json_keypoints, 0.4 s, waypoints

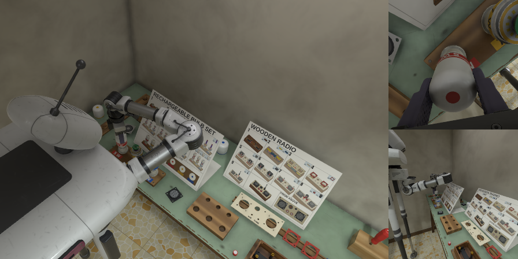R 510 232 121, 1 0 -100, -50 -86 0, 50. Base. Camera -35 -539 1199, 56 37 -74, 62 -78 7
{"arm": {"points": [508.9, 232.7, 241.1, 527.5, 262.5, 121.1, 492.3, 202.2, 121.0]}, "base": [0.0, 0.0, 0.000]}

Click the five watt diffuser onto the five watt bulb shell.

{"arm": {"points": [509.2, 233.7, 245.1, 524.0, 259.0, 125.0, 493.8, 207.2, 125.3]}, "base": [0.0, 0.2, 0.000]}
